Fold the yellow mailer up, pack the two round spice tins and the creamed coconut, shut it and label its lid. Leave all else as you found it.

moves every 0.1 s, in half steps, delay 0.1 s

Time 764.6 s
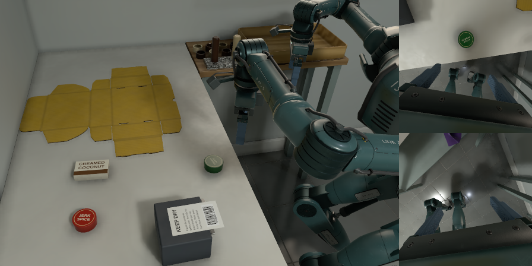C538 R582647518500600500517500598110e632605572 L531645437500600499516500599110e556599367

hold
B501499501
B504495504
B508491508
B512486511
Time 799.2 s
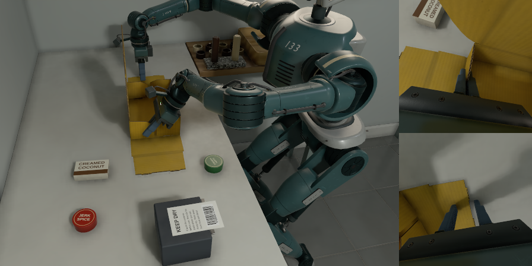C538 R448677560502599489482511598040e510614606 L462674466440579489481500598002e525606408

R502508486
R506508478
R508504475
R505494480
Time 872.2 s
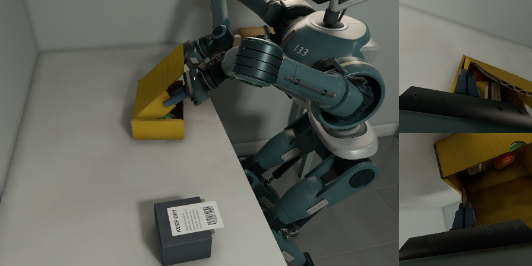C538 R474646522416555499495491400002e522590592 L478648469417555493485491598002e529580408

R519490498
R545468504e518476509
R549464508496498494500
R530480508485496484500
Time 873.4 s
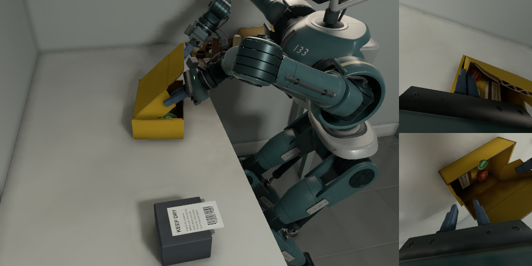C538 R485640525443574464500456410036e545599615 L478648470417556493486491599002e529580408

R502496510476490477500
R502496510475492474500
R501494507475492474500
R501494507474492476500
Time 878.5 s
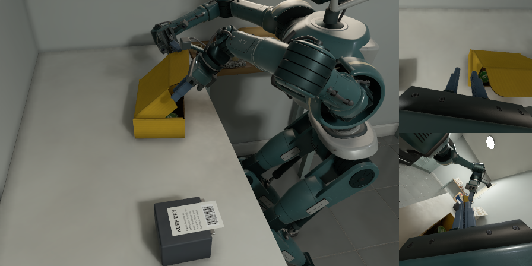C538 R488630521539488409468405499002e530620607 L484633460439579504515507599026e546572390

R506520501500500538500 L471486510479526483500
R506522501500500538500 L469486514477526482500
R504522500499500539500 L469488514478526481500
R504524500499500539500 L469490514480526481500
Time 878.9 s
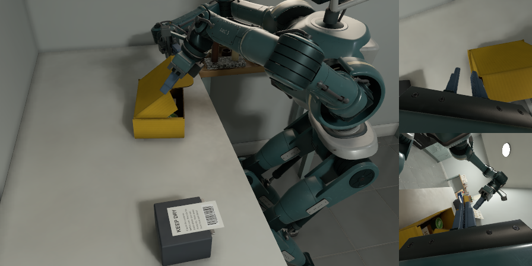C538 R490634521541498409496400500002e530620607 L477630462452588502536518592026e541572396

R504524500500502538500e505496504 L466496515481528484500
R504522500500502538500e506494505 L462504515482530487500
R504524500500500538500e506498505 L457514515485532490500
R503526499500500538500e506502505 L455522516487534494500
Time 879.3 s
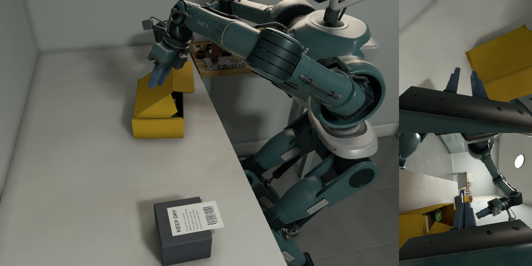C538 R491640521540509409524403501002e532620608 L469631466462592499558524578026e534574404

R500524500500500538500e506502505 L452530517488534497500
R500522500499502539500e511498510 L452532517488534497500
R500524500500502538500 L452534517487534494500e474530536
R497522501500500538500 L452532517487536494500
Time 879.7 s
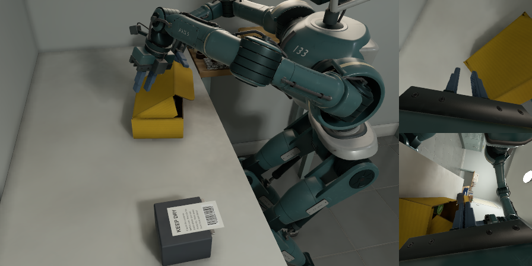C538 R491645521536518409550413502002e533620609 L459638469466594501577527558026e527582412

R497524501500500538500 L452532517489536495500
R497526501500500538500 L453536515489534495500
R494520499500500538500 L453532515487534494500
R493518501500500538500 L455532516487536494500
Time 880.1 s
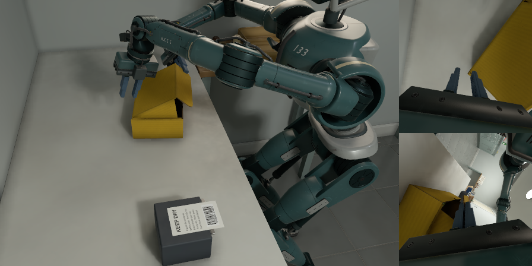C538 R490650521530527408572431503002e535620611 L448645473471596501591527533026e520590423

R493518501500500538500 L455534516489536495500
R491518500499502539500 L456538517489534495500
R491518500499502539500 L465550517491526496500
R494516499498500532500 L474562516493516497500
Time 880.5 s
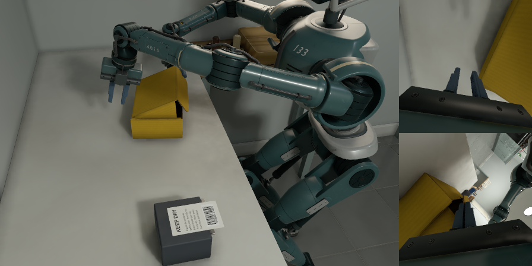C538 R488654521521533408589454503002e538622612 L439654477476597500597524508026e517601438

R500504500500500504500 L488574516497508496500
R504490500501500479500 L499578515500502496500
R506484501503500466500 L501548507
R508484502502500463500 L500516504500500500500
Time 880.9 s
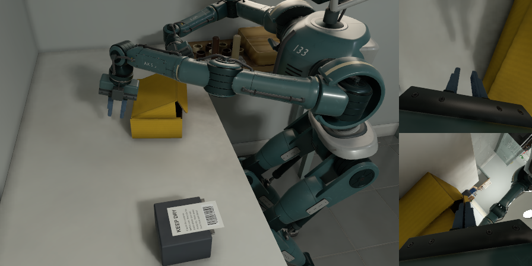C538 R489653521524531408584446503002e537622612 L438669480480598499598520504026e516611445

R509484500502500463500 L500500500
R507482499502500463500
R507482499502500463500
R509484500503500466500
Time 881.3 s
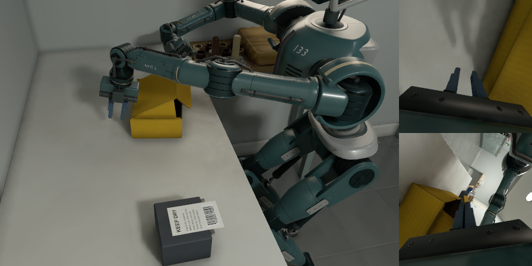C538 R491649521531524408565424503002e535622610 L438669480479598499598521504026e516611445

R509484500503498466500
R508484502503498466500
R504490500501498479500
hold
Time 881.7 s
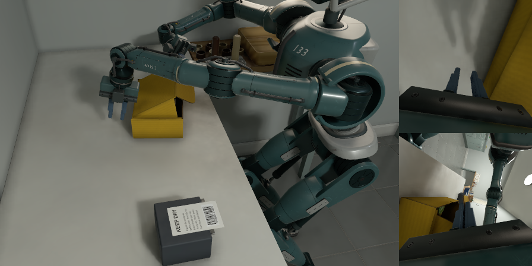C538 R492646521537517408546411502002e534622610 L438669480479598499598521504026e516611445

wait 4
R503500499
R503500499502500501500
hold
hold
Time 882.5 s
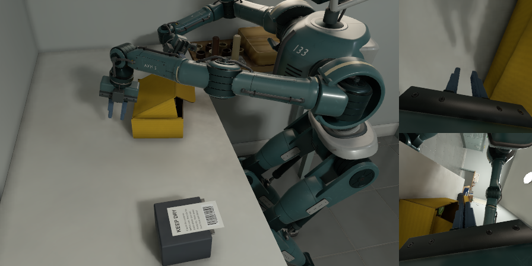C538 R492646521536517408546411502002e534622610 L438669480479598499598521504026e516611445

L515510505500500496474
L532518507500500491500e500488478
Re496492498 L539522508500500491500e498488472
L537520507500498491500
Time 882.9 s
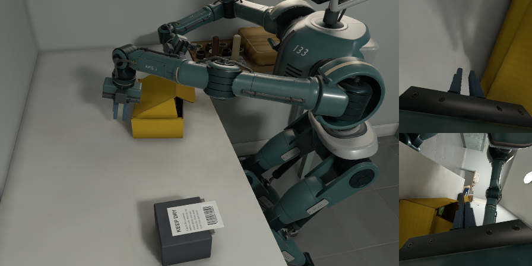C538 R492646521536517408546411502002e534621610 L443671480483599499598517504007e516609441

L523514507
hold
hold
hold
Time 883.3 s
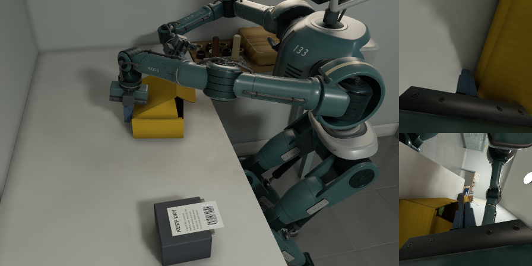C538 R492646521537517408546411502002e534621610 L447673481487599499599513505000e516609440

R501500498501498498538 L502502501
R506502496502498496500 L504502502
R524506496502500492500
R542510500501500489500
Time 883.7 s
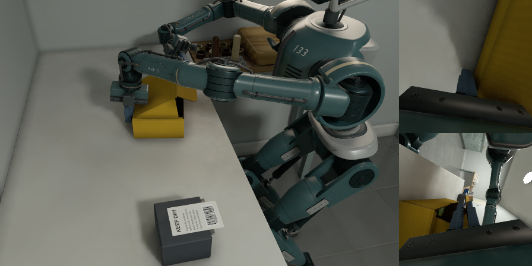C538 R496646520538516409542409502024e535621610 L447673481487599499599513505000e516609439

R549510499502500487500
R546510496505502489500
R531506491517504493500
R516504485529508496500
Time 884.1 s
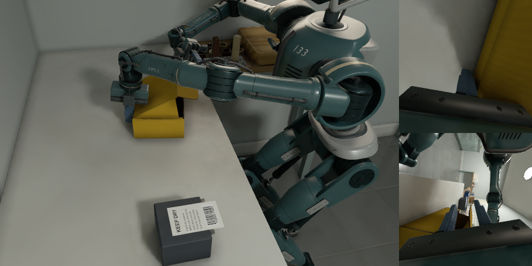C538 R504648519537519409536407495040e540620614 L447673482487599499599513505000e516609439

R507500481536510500500
R503498479536512500500
R501498479536512500500
R503498479536510500500
